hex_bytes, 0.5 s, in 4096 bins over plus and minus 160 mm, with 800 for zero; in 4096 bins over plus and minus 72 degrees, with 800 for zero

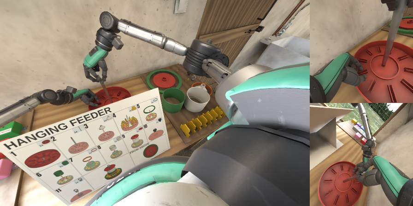R -232 319 370, -2 100 -2, -85 -2 -52, 2, tips 15 40 124, 23 49 125, 6 65 125, -10 40 66, -21 39 59. L -324 489 364, 42 91 0, 4 -2 -100, 5, tips 15 -32 124, 15 -62 125, 6 -43 74, -10 -40 66, -22 -39 60. Base. Head -31 50. Camera 517, 2 80 60, 100 -3 0

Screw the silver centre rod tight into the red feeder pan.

8198347F77F37D7DC4FFF8178B17B67EF7B77E67F67B37E08018017C18078007D2800800800800800800F1C800800800800800800800800800800800800800800800800800800800800
